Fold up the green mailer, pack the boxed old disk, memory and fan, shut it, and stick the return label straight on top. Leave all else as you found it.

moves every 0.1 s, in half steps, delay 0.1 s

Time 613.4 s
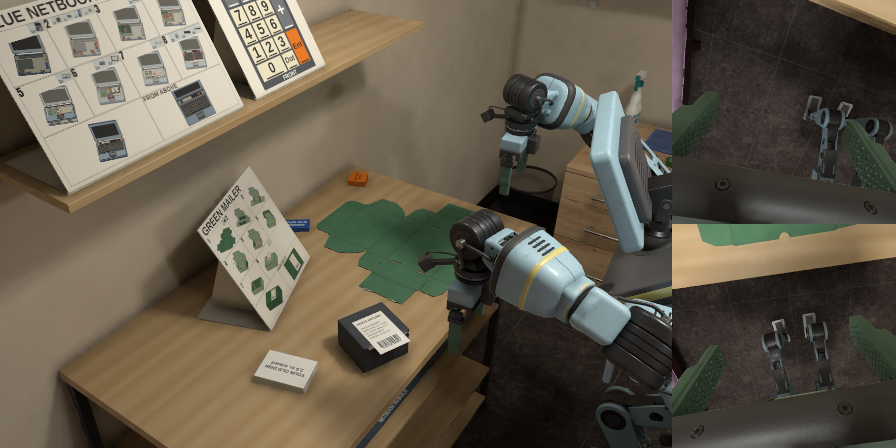C534 R596698588500600500552500585110e657679618 L554717484500600500551499586110e607676429

hold
R500494500 L500494500
R503480499e504480495 L503480499e494492493
R503462497e509462493 L503464499e491480490
R503450497e508454490 L501452498e494466493
R500448500e504454484 L500446500e498460499
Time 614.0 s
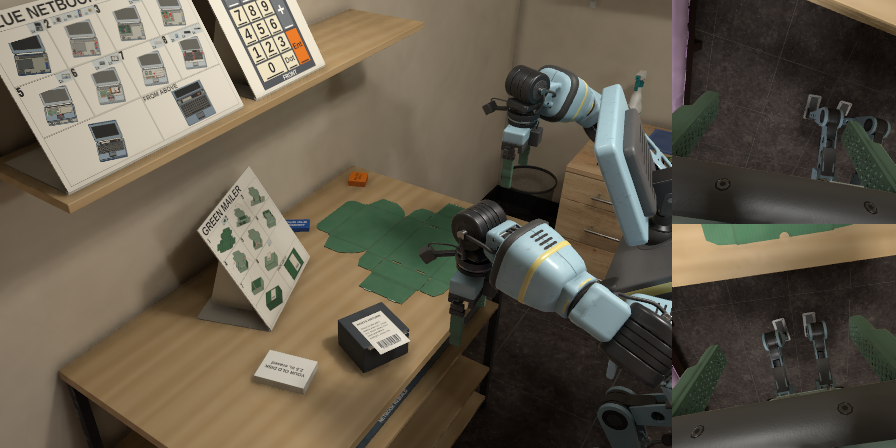C534 R597691588500600500552500585110e658672616 L554709484500600501551499586110e606672428

R497452501e506454485 L500450500500500500500e500460500
R497456501502500501500e505458487 L500456500e500462500
R500460500e505460491 L498460499e498464499
R500462500500500500500e505462493 L497464501e498464499
R497468501e504462495 L499468502e496466499
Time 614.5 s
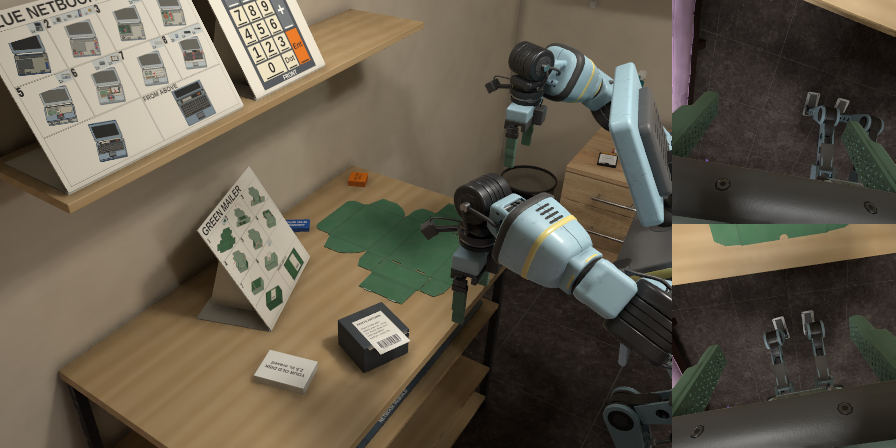C534 R597678588500600501552499585110e660660613 L554697484500600501551499586110e605661429

R497480503e504468500 L499478502e497472497
R497494501 L497494501e496488499
Le496500500
hold
hold
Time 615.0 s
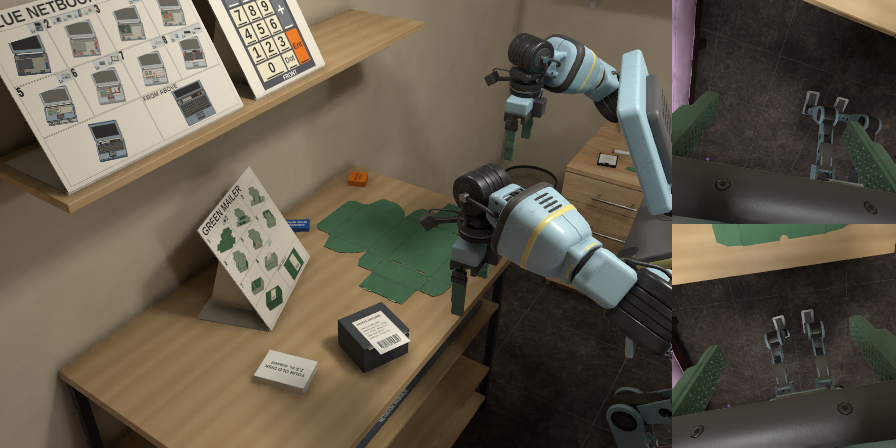C534 R596676588500600501552499585110e660656613 L554695484500600500551499586110e604658428

hold
hold
R499500497498500499500
R496502492496500500500
R496504488491502501500
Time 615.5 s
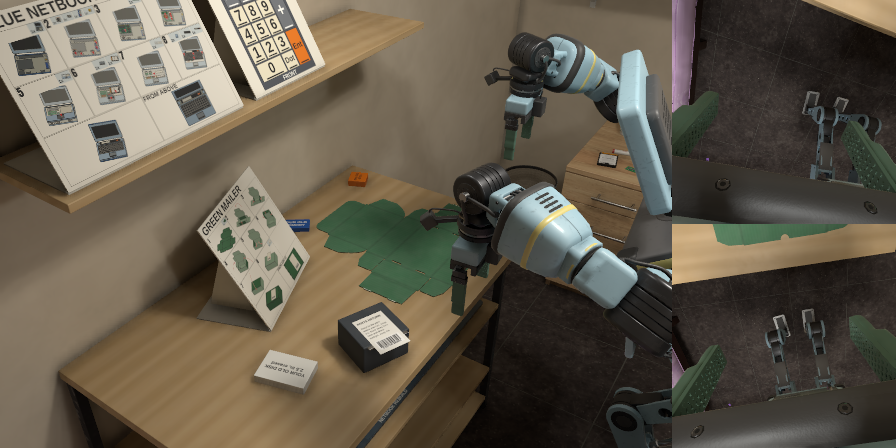C534 R596676587500600499552501585110e660657613 L554695484500600501551499586110e605658428

R494504481488504504500
R492506476483504504500
R492506469480504503500e501504509
R491506460475506503500e500504511
R490502453471508502500e500508511
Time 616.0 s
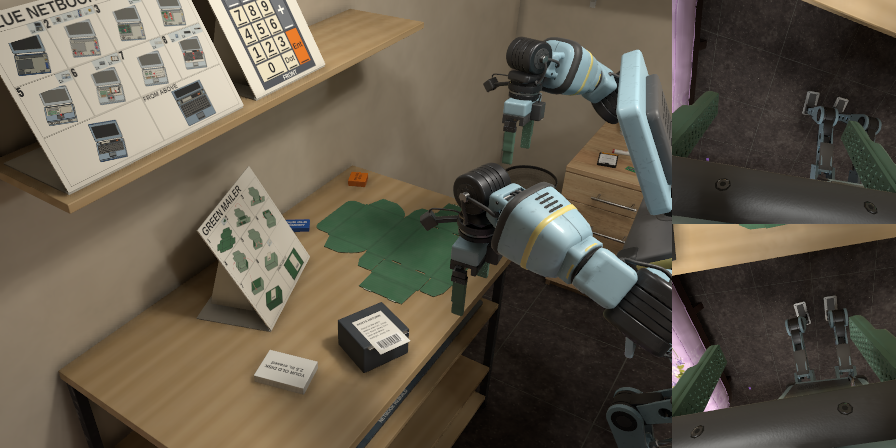C534 R594678580497598483556516581110e660658615 L554695484500600501551499586110e605658428

R492500448468510501500e499512515
R494496442463514501500e499514521 L500500500
R495490438458514499500e500516523
R498482437453516493500e500516522
R499472434450518490500e500518522
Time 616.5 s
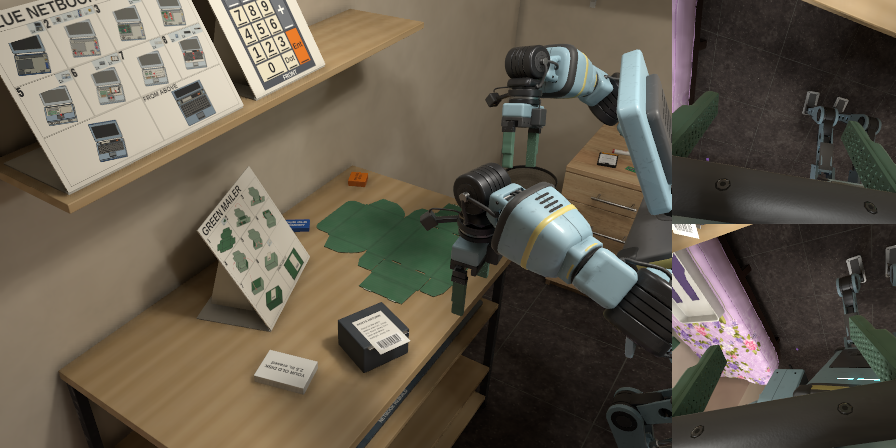C534 R592676564494586449566542563110e659662620 L554694484500600501551499586110e605658428

R502464432447520487500e500520523
R505452436441522480500e501522526
R507442441440522473500e503524527
R506432449437522468500e503524527
R505424457434522460500e504526529
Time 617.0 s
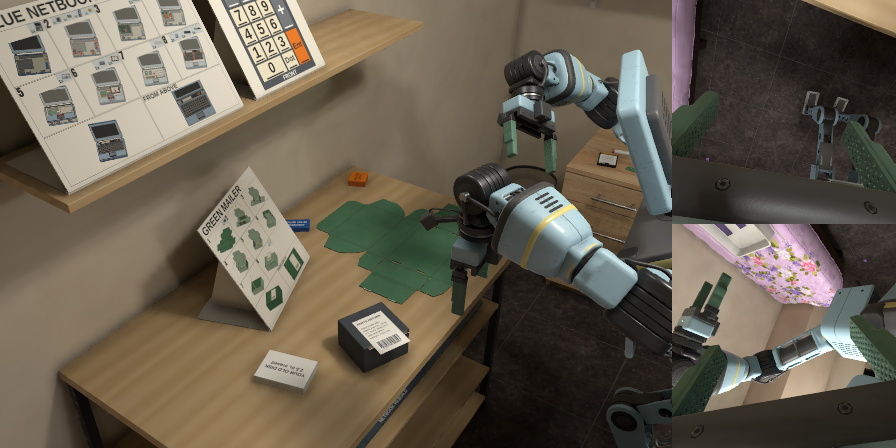C534 R594662547494550413585548521110e659667626 L554694484500600501551499586110e605658428

R504416472432522453500e505530532
R500412487431522446500e504534534
R496410500431518440500e506532530
R488412515429516433500e507528528
R480416531429514428500
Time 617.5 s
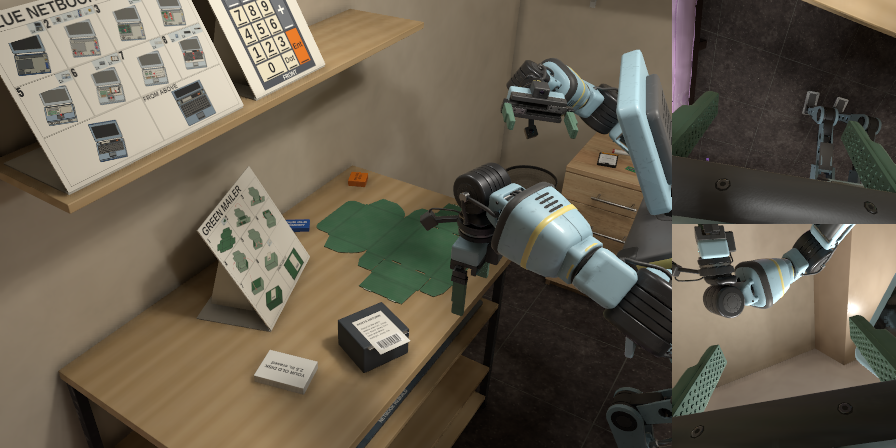C534 R593639544486493401599498486110e661674634 L554695484500600501551499586110e605658428

R473428543430510425500
R464444551431506421500
R453466551435504418500
R446486548439504417500
R440506541444506417500
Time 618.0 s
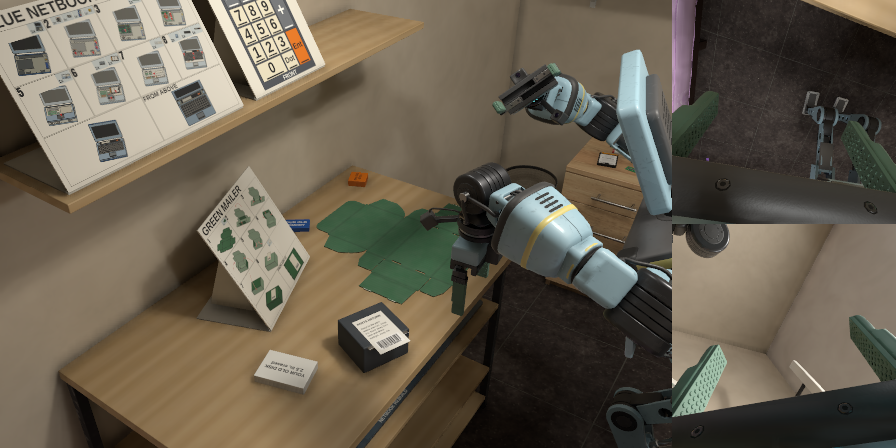C534 R582626557458457420567426504110e662682640 L554694484500600501551499586110e605658428

R438526534447506418500
R438544528451508420500
R440558522452510422500
R447570521454512423500
R454584521456512424500e498502499
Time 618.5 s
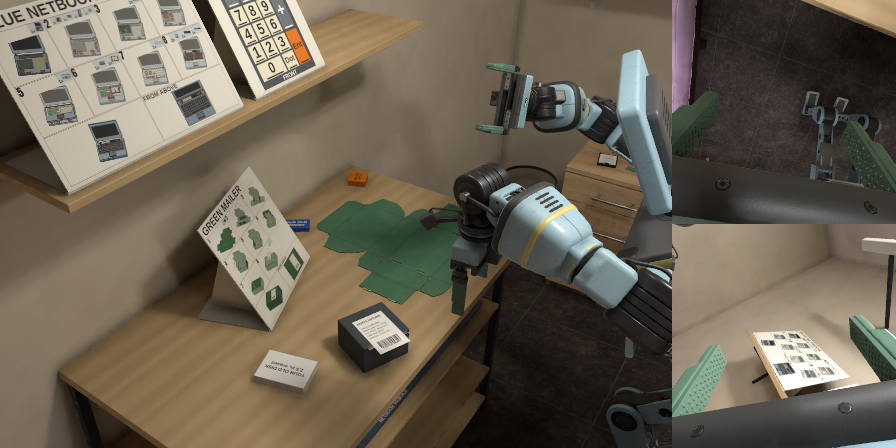C534 R566639564423471443502410543110e662685641 L554694484500600501551499586110e605658428

R464594521458516424500e502498501
R475602521458518424500
R483610522459522427500e496504499
R492618522459524427500e498502499
R503622527461528428500
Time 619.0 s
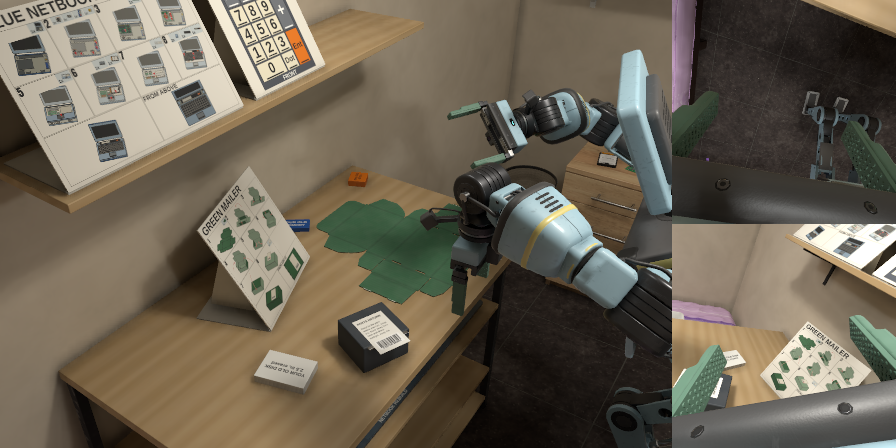C534 R560668570408513463461450577110e662686642 L554694484500600501551499586110e605658428

R513624528463532428500
R522626527463534428500
R531622525466536432500
R541616526472538434500
R550608525475538437500
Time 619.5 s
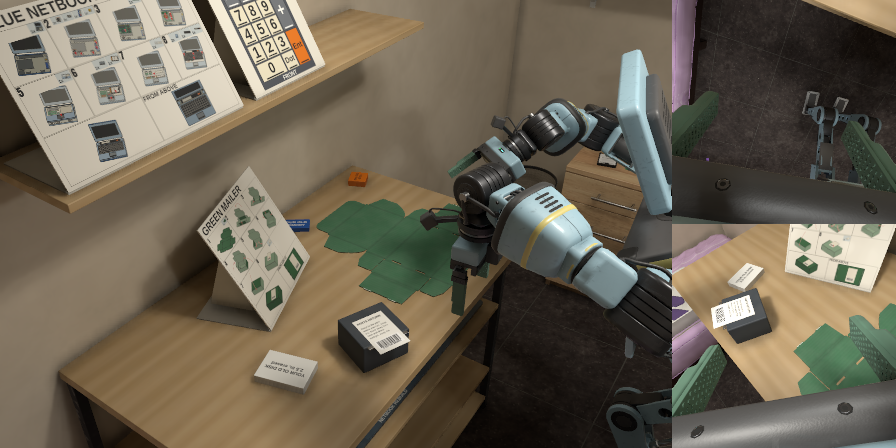C534 R567701577424561479475503597110e660691642 L554695484500600501551499586110e605658428

R556596521479536441500
R561586521485536443500
R563576519490536447500e493514497
R564566518492534452500e494518500
R563554515495530457500e496516500
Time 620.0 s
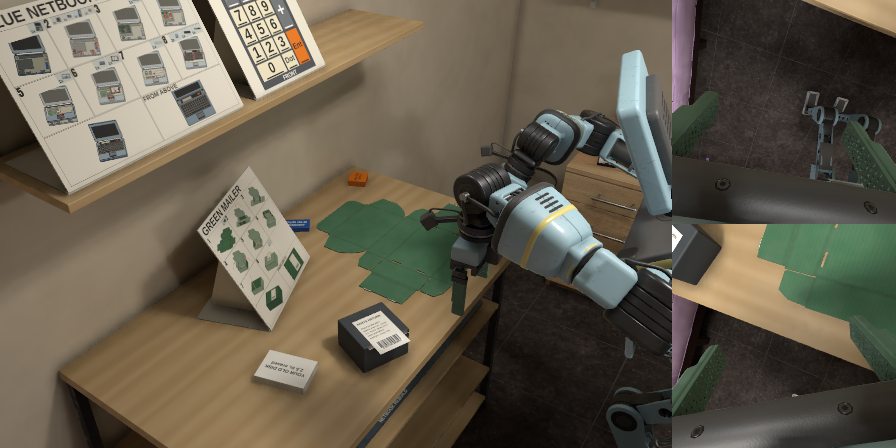C534 R584724583457590489516519597110e659695642 L554694484500600501551499586110e605658428

R561544514498526461500e494512498
R556538515501524464500e496512499
R551532513504522467500e496510499
R545524511504520472500e496506499
R540516508503516475500e498502499
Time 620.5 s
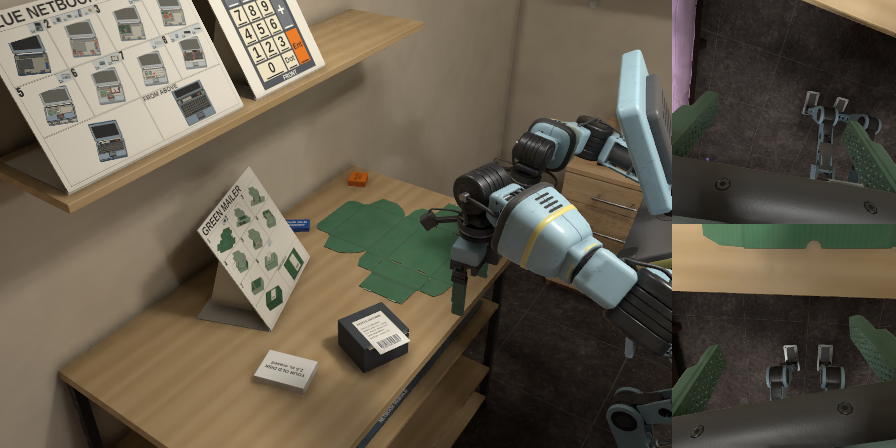C534 R599733586486599496542509590110e658698642 L554694484500600501551499586110e605658428

R535514509503512480500e498504499
R527510508504510484500e498506499
R521508506502508488500e498504499
R514504503503506493500e498506499
R507502503e498506499
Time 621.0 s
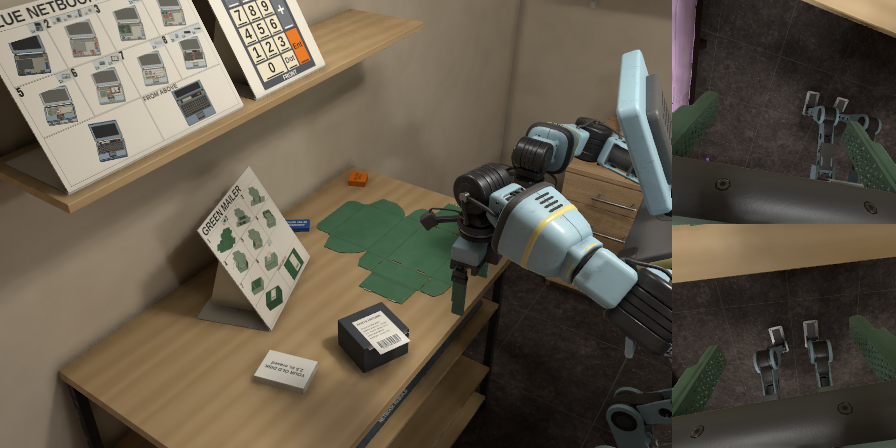C534 R606736588499600500551501586110e658699642 L554694484500600501551499586110e605658428

R502500501501500498500
hold
hold
B501500500
B509500497
B524500491
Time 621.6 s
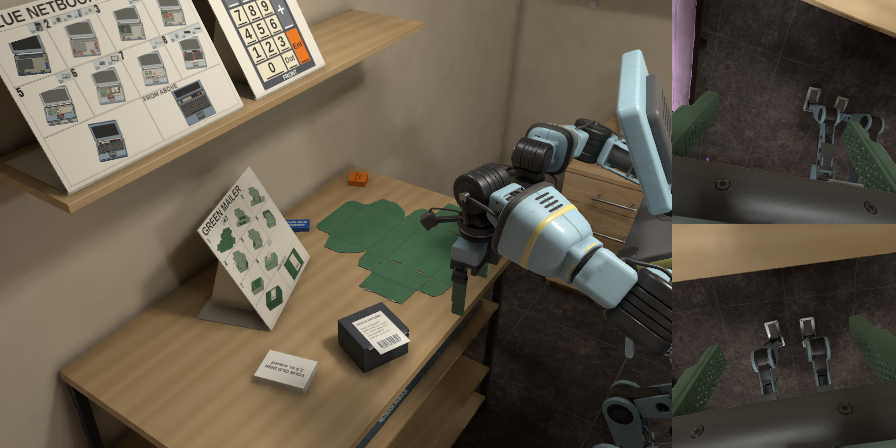C534 R606736589500600500551500586110e657700643 L554694484500600501551499586110e603658429

B539500486
B550499482
B556499480
B557499480
B552499482
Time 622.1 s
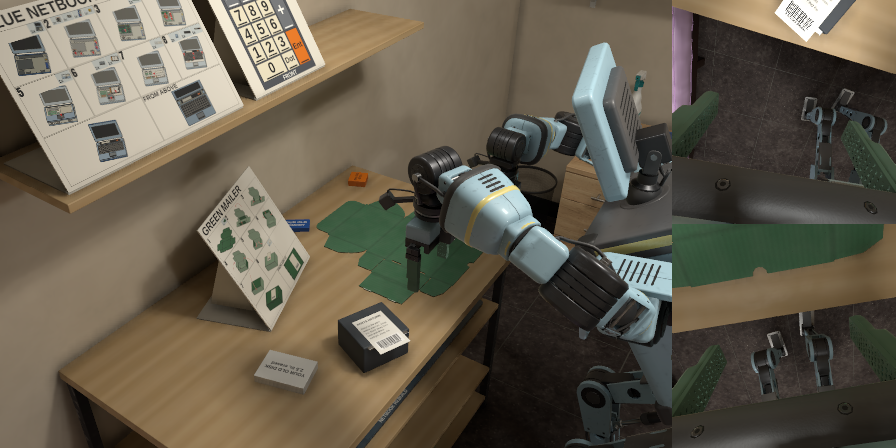C534 R590736607500600500556500583110e643699660 L531694507500600501557499582110e575658450

B543499484
B531500488
B516500494
hold
hold
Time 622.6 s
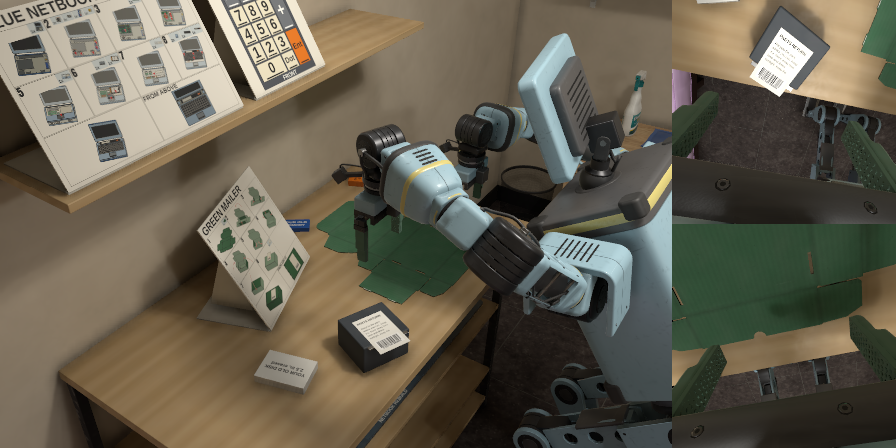C534 R578736622500600500560500580110e636700670 L515695524501600500560499580110e561658463

hold
hold
hold
hold
hold
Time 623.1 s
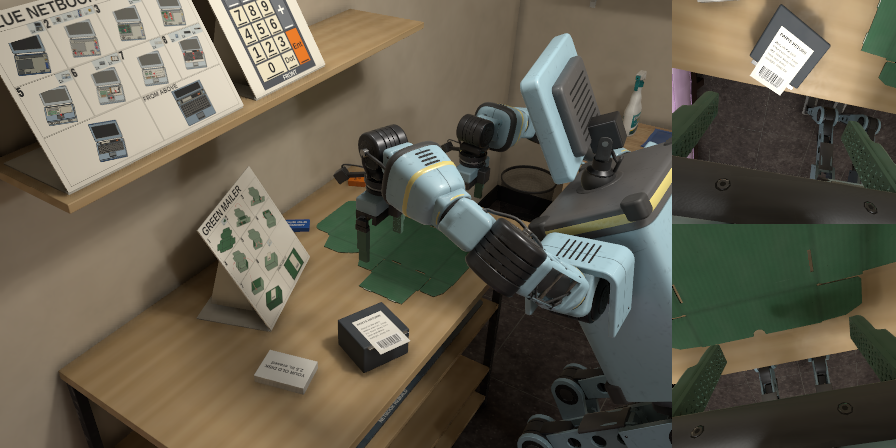C534 R579736621500600500560500580110e636700669 L516695523500600501560499580110e561658462

R516520457500500500475e496482494 L485538518527498514490
R532540416500500500460e482484485 L470576536553498529480
R539546395 L464586540565500533500
R536542405 L469576544563502530486e483652419
R523528445 L477560545553504524500e487642444
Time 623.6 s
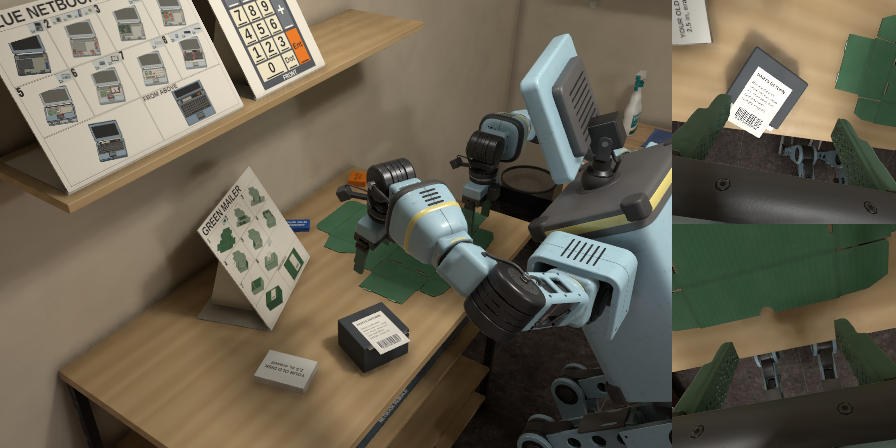C534 R586744604500600501560500580071e631699664 L510709530481591536561482577083e558684444

L485542539542508518500e483640470
L489536534537510516500
R500500500 L488538536539510517490e481682512
L486542544546516519500e500684522
L487544553551524523490e519666529
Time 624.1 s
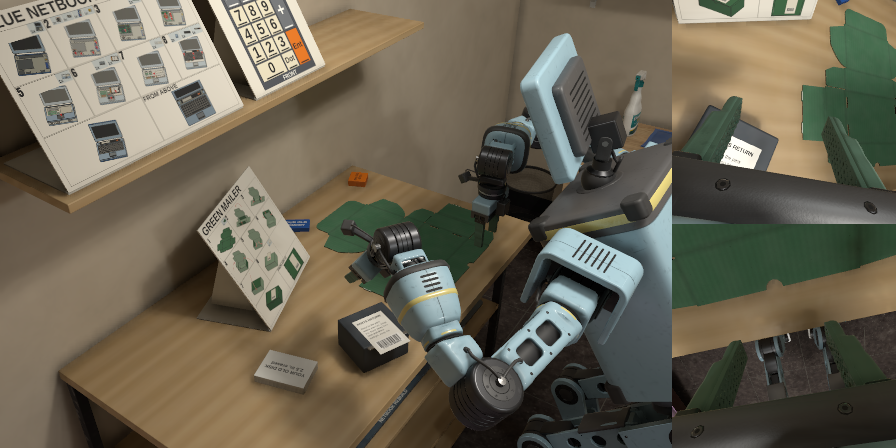C534 R588746599500600500560500580070e630699664 L506720540472565571572466560069e555727443

L493536564549532529500e521640540
L501524577540540534490e505604555
L510508593523546541500e473554567
L518492601505544543490e448516575
L523478592488534538500e437486577
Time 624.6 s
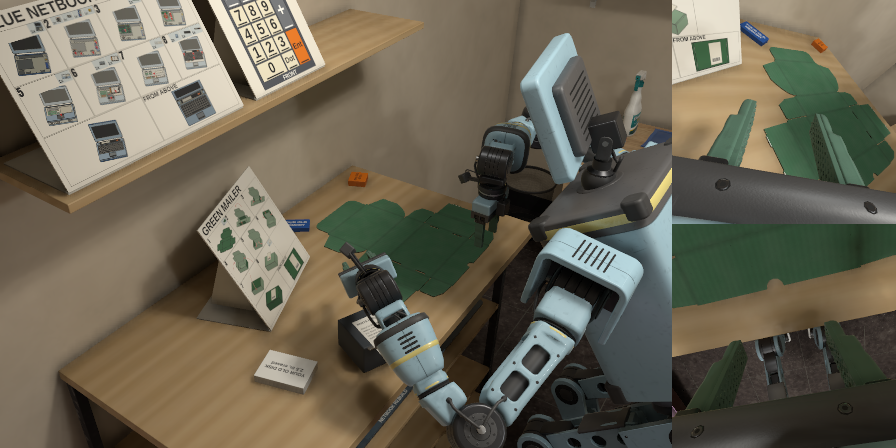C534 R588746599500600500560500580070e630699664 L506727561488530595596477519042e551750459

L525474580475524533500e436482591
L526474574465520530489e437486617
L526474578458518527500e437478645
L529476581452516527490e445458659
L533482587445516526500e454428651
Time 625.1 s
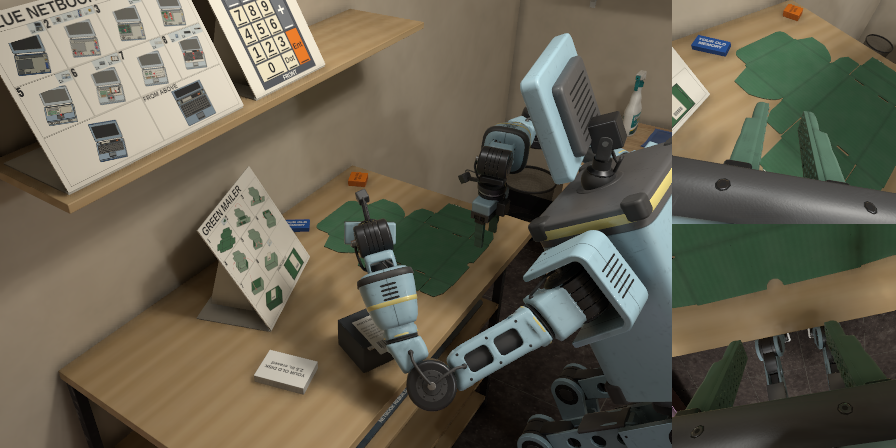C534 R588746599500600500560500580070e630699664 L513721584498555584600508497021e534744493

L536490591439518526494e465404643
L539504594438522528500
L538522591440522529500e502404620
L540534586446524531500e515416608
L539546579452526531500e526438595
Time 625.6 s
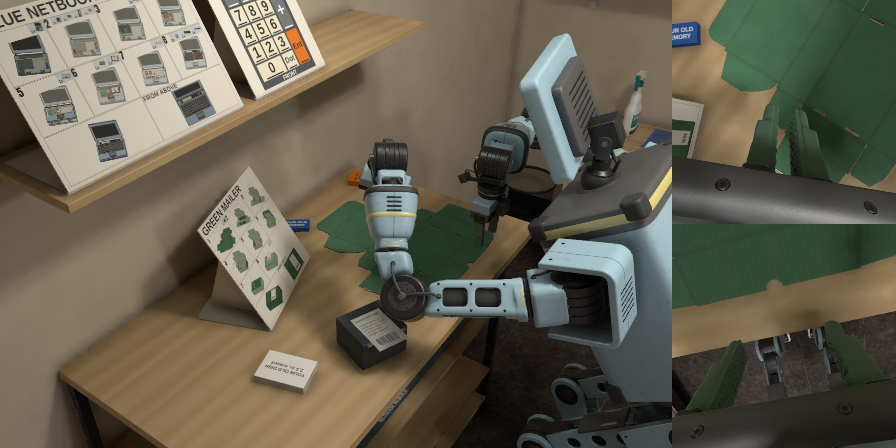C534 R588746600500600500560500580070e630699664 L523722609492590543592524468012e531719528

L538564576460528532500e529448581
L534568568466526532500e530454567
L521546540481516521500e519476539
L508516514
hold
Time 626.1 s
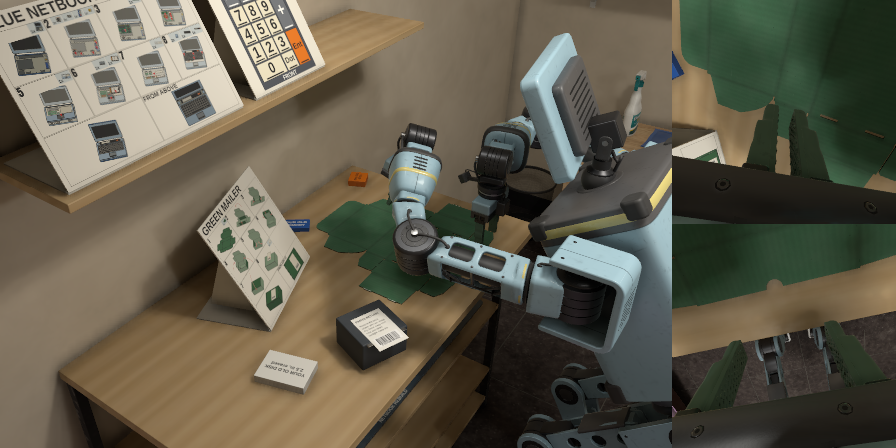C534 R588746600500600500560500580070e630699664 L531736625475595518576531443012e537710543

hold
R496544500500508500500 L502544511496500492500
R491586501500514500500 L504588523490500486500
R490600503498516499500 L504610529487500484500
R491588501500514500500 L503602527489498485500
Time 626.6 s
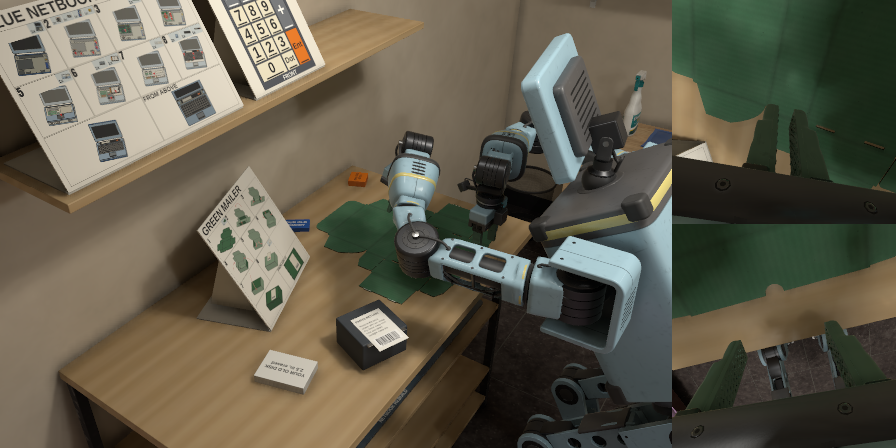C534 R587758599500600500565500576070e629708664 L532748628482597514578523442012e540717547

R496570500 L505592521490500486500
R498548499 L503578514493500491500
R500524500e503506503 L502560507
R500514500500500500500 L501544503
L499526502
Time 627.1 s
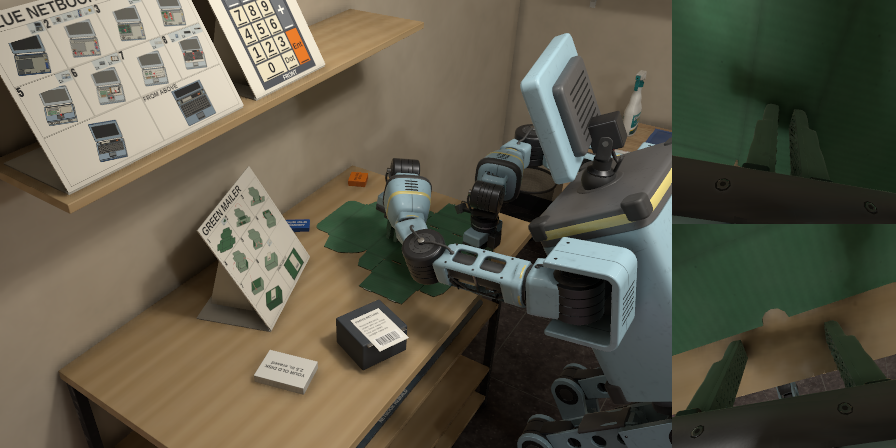C534 R586770599500600500569500573070e629712664 L533769632490599507580512441012e544724552

hold
hold
R490508509 L498518499
R481502516 L500516500
R479500516
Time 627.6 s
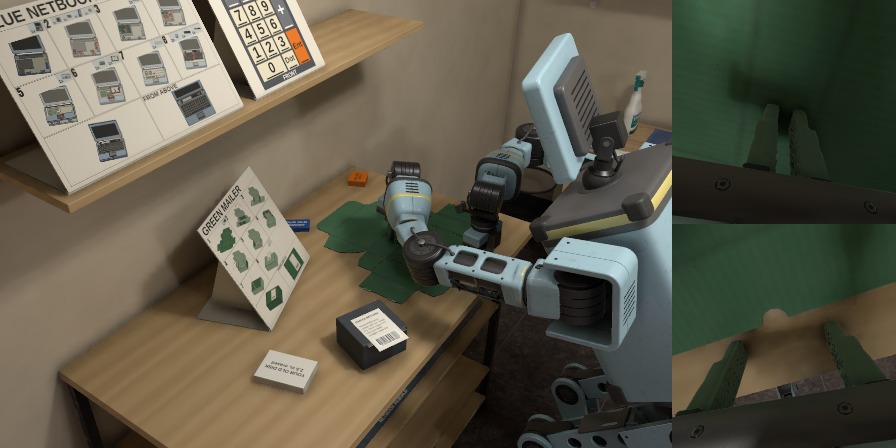C534 R585770600500600500568500573070e629712664 L533769632490599508580513441011e544725552

R488500508499502502500
R490496509492502510500
R490490509487502518500
R488488510487502529500
R488488510491502535500 L501516498499500497500
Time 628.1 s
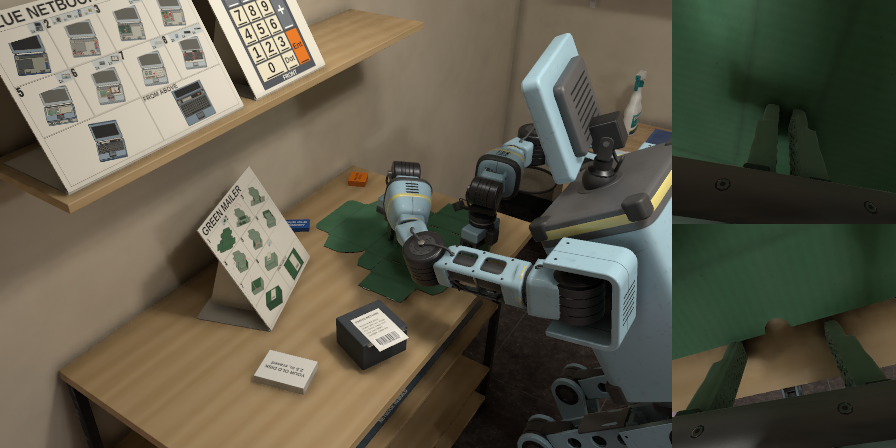C534 R584769601493599492567511573070e634714669 L533769632489599508580513441011e544725552

R488490510498502533500
R488494510503502527500
R492496505503500520500
R492496505505498521500
R491496507510494525500
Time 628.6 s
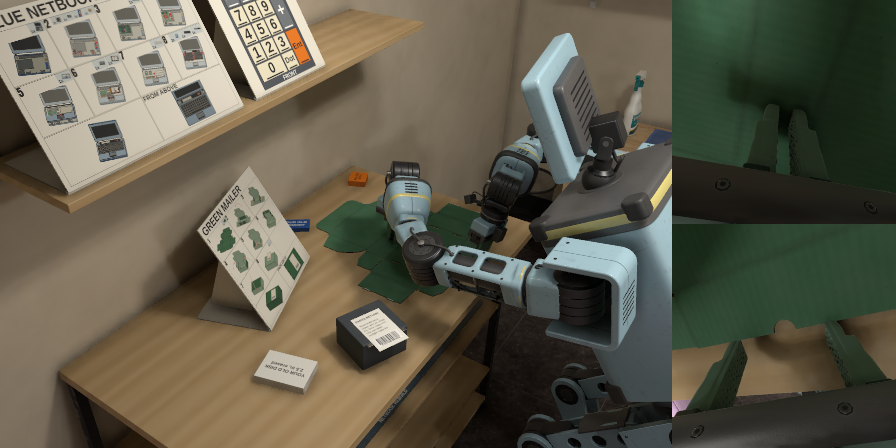C534 R582766602469595491562527573070e640715673 L533769632490599508580513441011e544725552

R486498510516488525500e505490504
R482498513523482524500
R481496516526482521500
R484496515529488515500
R484494513532498512500
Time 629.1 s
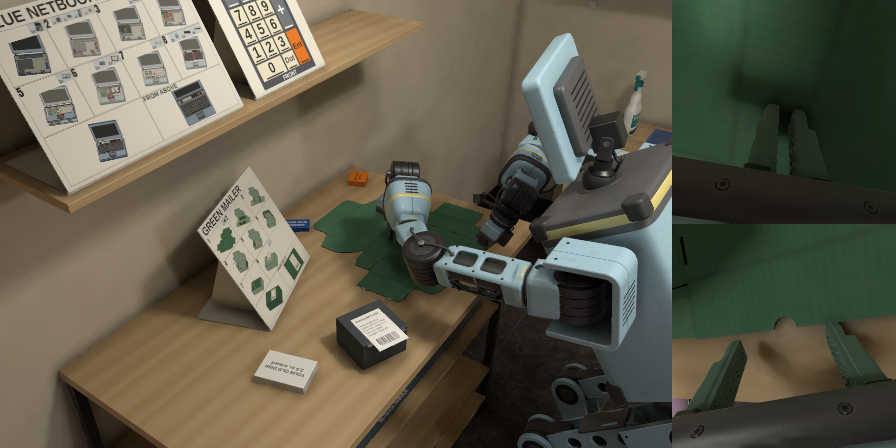C534 R582766603453588503549524584070e638712672 L532769632490599508580513441011e544725552

R491498507531502509500
R495496507529504509500
R495494509529508509500
R493494508526512512500e461482466
R493494508525512514500 Le499500497
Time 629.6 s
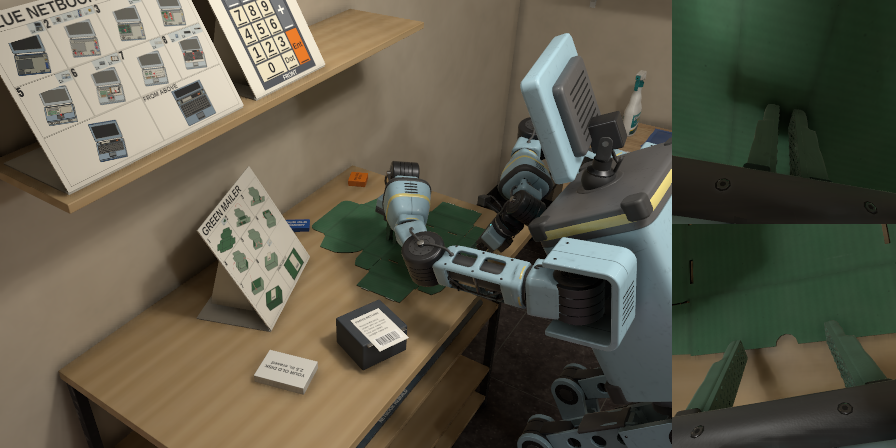C534 R579764606446579528551505586070e628708663 L532769632490599508580513441011e544725552

R494494511524512511500
R496498505514508508500
hold
R499500502
hold
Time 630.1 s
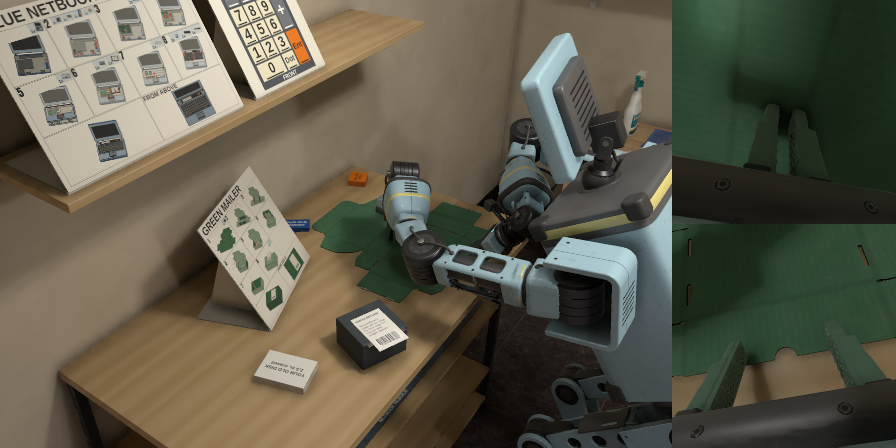C534 R578763607443570542557498582070e623706658 L532769632490599508580513441011e544724551

hold
hold
R507502494490504488500
R513502488479506477500
R516502485476506474500
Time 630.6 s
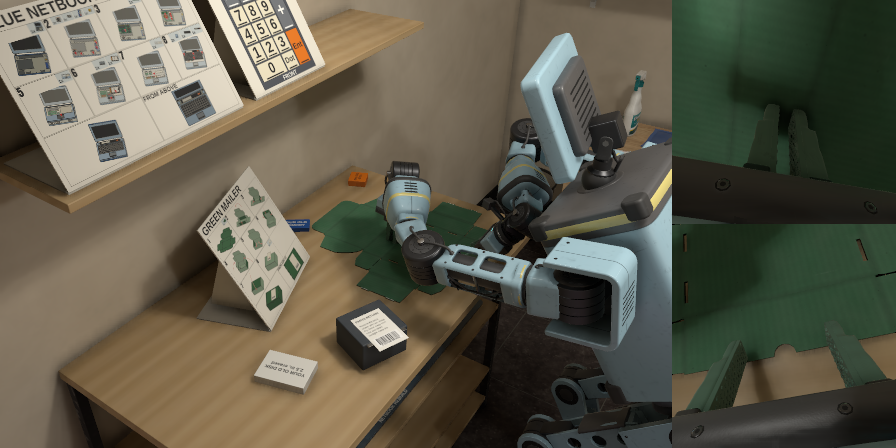C534 R579763606450578538559499581070e624708659 L532769632490599508580513441011e544724551

R516502485475506476500
R516500485475508476500
R516500485476508474500e509506510
R516500487476506474500
R513504488476506474500
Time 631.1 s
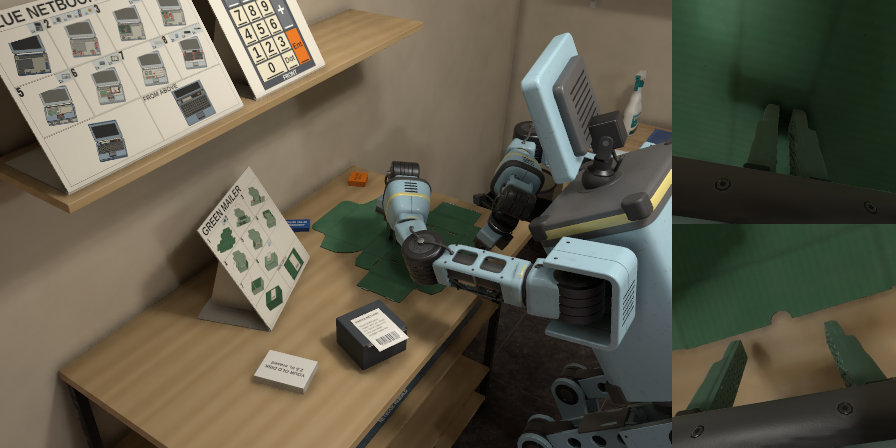C534 R584763602473594521564502576070e627710662 L532769632490599508580513441011e544724551

R507512492476504474500
R499520497478504473500
R490530505480502473500
R483534511481500476500
R488522510489500485500
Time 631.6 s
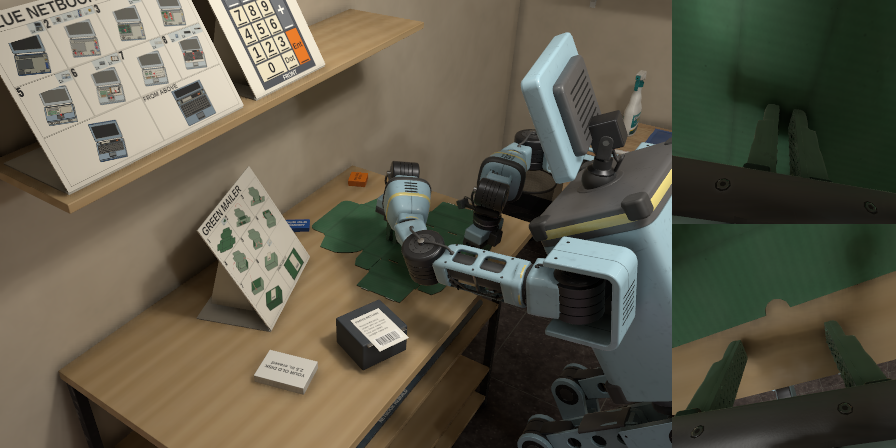C534 R583769601497600502567501574070e629718664 L532769632490599508580513441011e544724551

R496508505496500494500
hold
hold
R492502505
R486502510
R482500513
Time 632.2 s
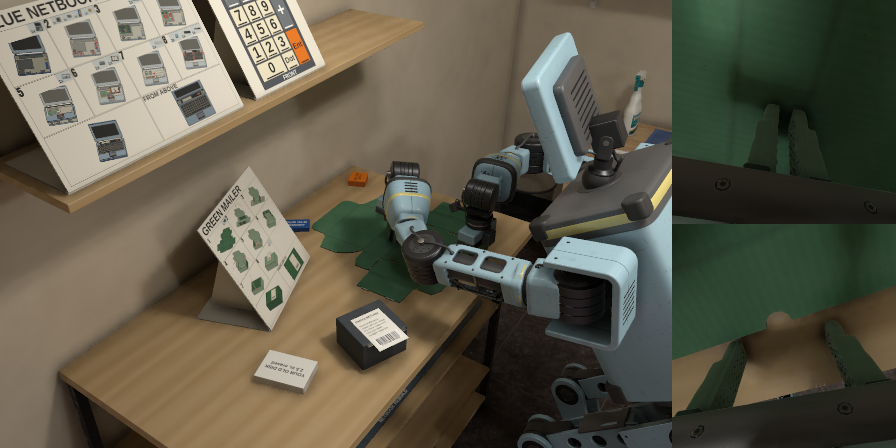C534 R582770602500600500567500574070e629719663 L532769632490599508580513441011e544724551

R479500516
hold
R487500512500504504500
R489496511494504511500
R487490512489504519500
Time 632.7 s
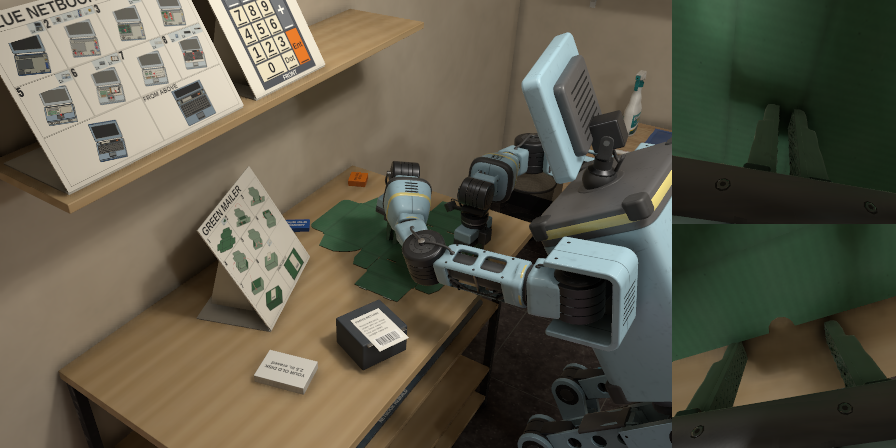C534 R581770603501600498565501576070e630719664 L532769632490599508580513441010e544724551

R487488512489504530500
R487488512492506538500e544502536 L503516497
R487490512498506533500
R487494512503504527500
R487496512504502523500
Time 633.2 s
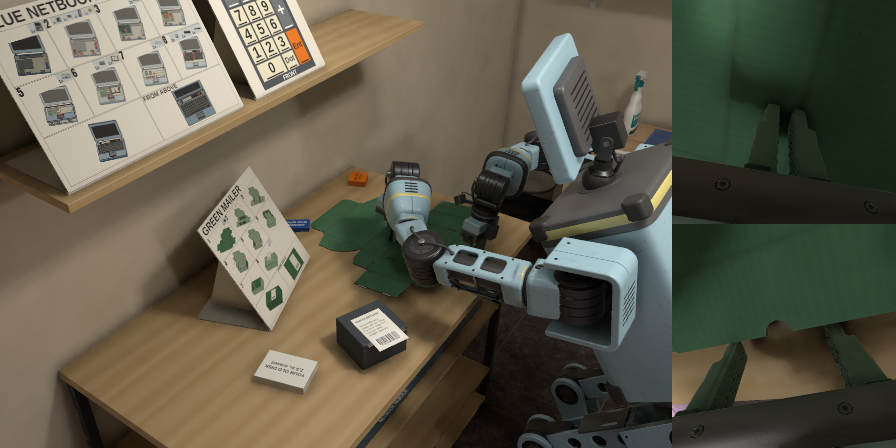C534 R580767603477597489562524575070e639721671 L532769632489599509580514442010e544724552

R486496514504502523500
R486496514510498525500
R483496517517492528500
R485498518522488526500
R485496518526488521500
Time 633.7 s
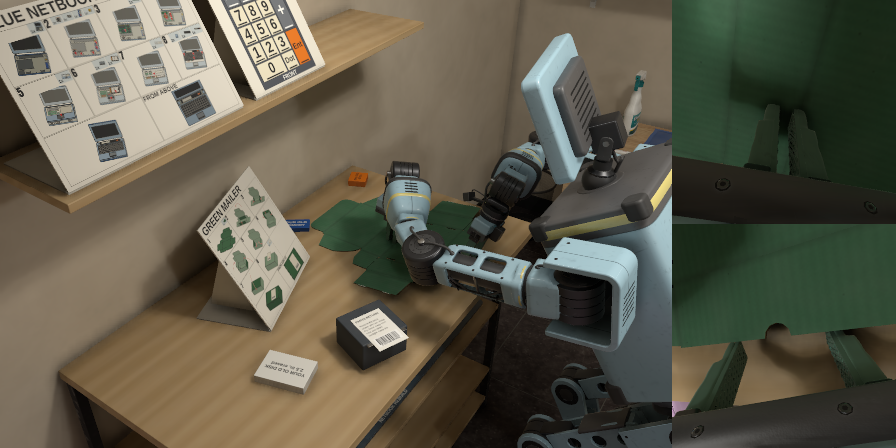C534 R578766604457590494550529582070e642721674 L532769632489599509580514441010e544724552

R485496516529496513500
R487496512530502511500
R487496512531504509500e464476476
R489496511531506509500e461474473
R489494511528508511500
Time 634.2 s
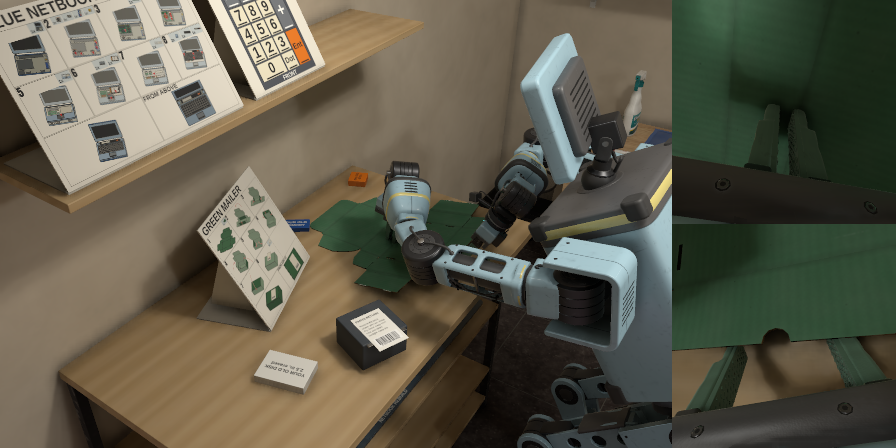C534 R577765607448584517547512587070e634716668 L532769632489599509580514442010e544724552

R490494509527510514500
R490492509527512514500
R493492508523510513500
R496494505514506508500
hold
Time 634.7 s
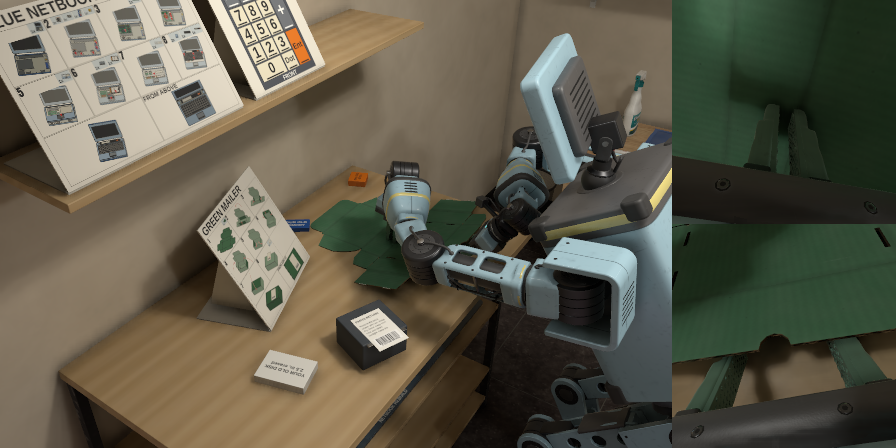C534 R575763610442571539555498584070e627715662 L532769632490599508580513441011e544724552

hold
R490466509499502502516
R480432520497504503528e511458511
R469420531497504501500
R461426535498502499526
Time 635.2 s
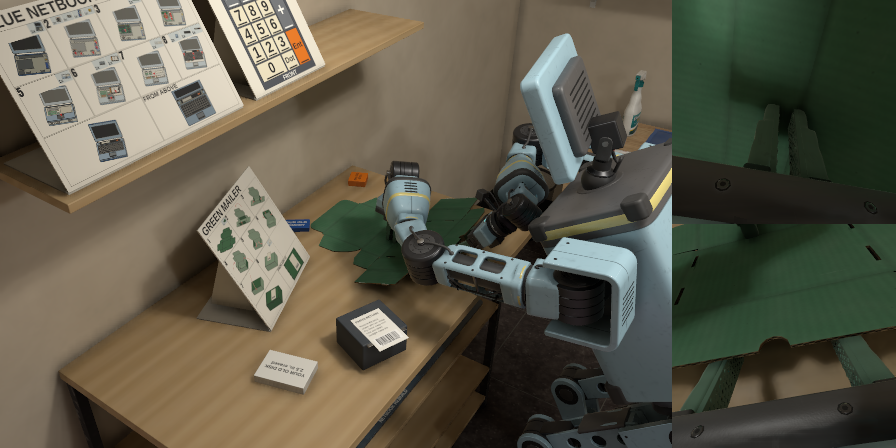C534 R572754612442570541557500582091e628708664 L532769632490599508580513441010e544724552

R458428538
R462438533
R489486511e507486505
R520536486
R535558475
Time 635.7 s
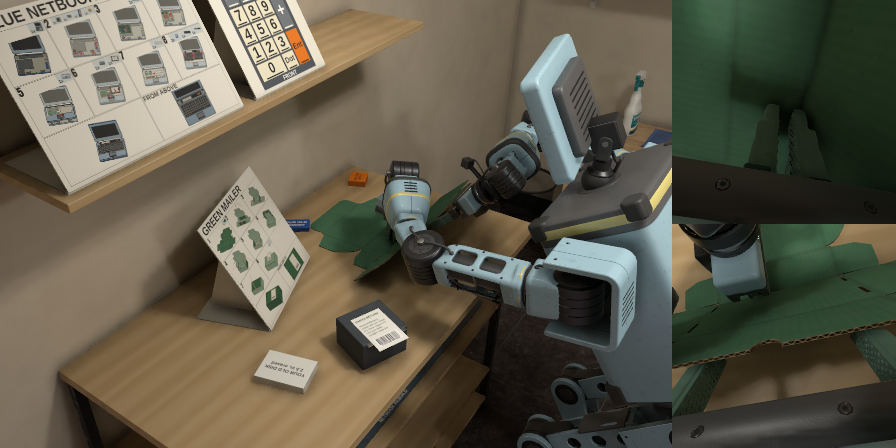C534 R565742618443571541557500582110e631703665 L532769632490599508580513441011e544723552

R538566472
R538566474
R537558475e486518486 L504512495499500497503
R523536483e489498489 L504488489500500494500
L508462478502500488500
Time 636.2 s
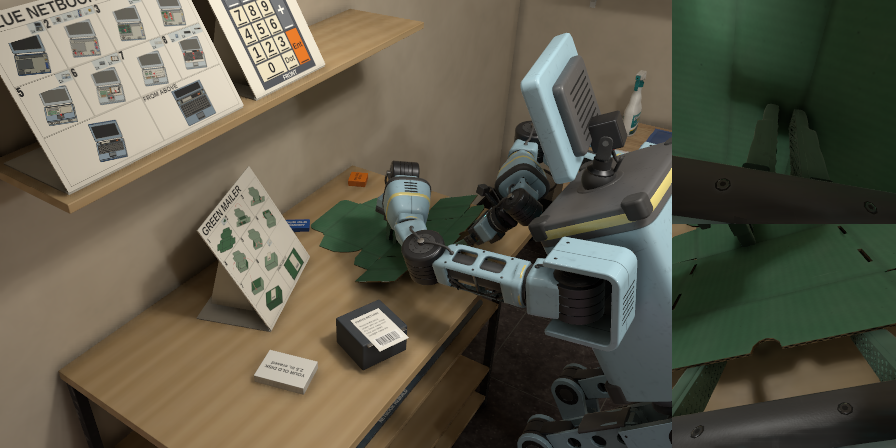C534 R575758611442571541557500582110e628710663 L533769632491599508580512441013e543724551

L523456466510500480500
R500502500 L545476455512500473500
R503518497 L550514453509498476500
R506534496 L545540461506498483503
R506540496 L527546478504500491500
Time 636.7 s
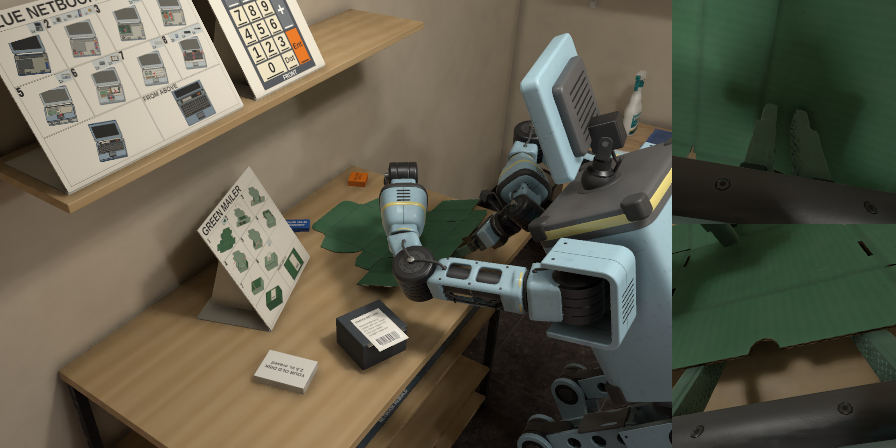C534 R576761611442571541557500582110e627712662 L542765622509598516582502443014e537731537

R503532499 L514544490
R491502507 L508538495
R482472514e505476504
R471462521502500505500 L506524496
R460468528505500508500
